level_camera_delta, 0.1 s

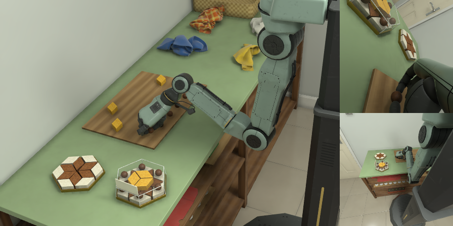R -180 1179 1531, -26 90 36, -82 -1 -58, 9, tips 23 36 128, 24 75 130, 8 52 82, -13 49 73. Base. Camera 1996, -5 58 81, 100 8 0

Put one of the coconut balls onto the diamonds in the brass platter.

R478484488500497499498t500501499i500497499m500501498r500501499 B500500500
